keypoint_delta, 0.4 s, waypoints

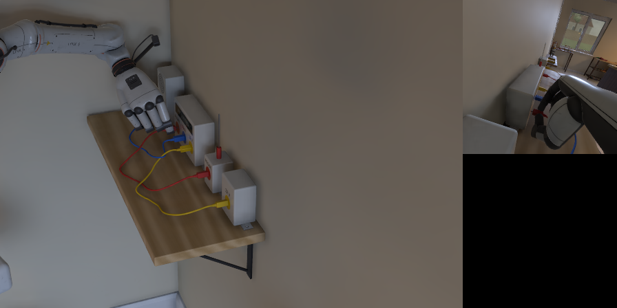R -152 1016 1778, 42 91 -5, 28 -18 -94, 0, tips 24 50 154, 26 79 157, 10 64 89, -14 61 79, -32 60 72. Base. Camera 1050, 1 52 85, 100 -1 0

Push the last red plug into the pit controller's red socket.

R507500503502501503502499493t505526486i506475483m500500500r500500499l501500500 B500500500
